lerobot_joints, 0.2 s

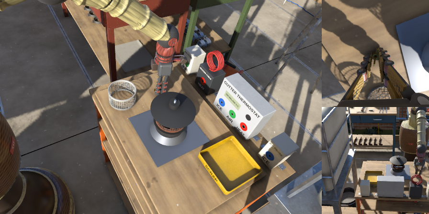R joints -14 56 21 52 0 50 -164, 771 190 801, 0 0 -100, -3 -100 0, 15. Torso joints 255. Camera 527 -495 1580, 22 59 -78, 97 -24 10
{"j1.pos": -14.4, "j2.pos": 56.5, "j3.pos": 21.2, "j4.pos": 52.2, "j5.pos": -0.2, "j6.pos": 49.9, "j7.pos": -163.6, "grip.pos": 12, "t1.pos": 255.4}

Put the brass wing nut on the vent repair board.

{"j1.pos": -14.5, "j2.pos": 56.7, "j3.pos": 21.2, "j4.pos": 52.1, "j5.pos": -0.2, "j6.pos": 50.0, "j7.pos": -163.5, "grip.pos": 22, "t1.pos": 255.4}
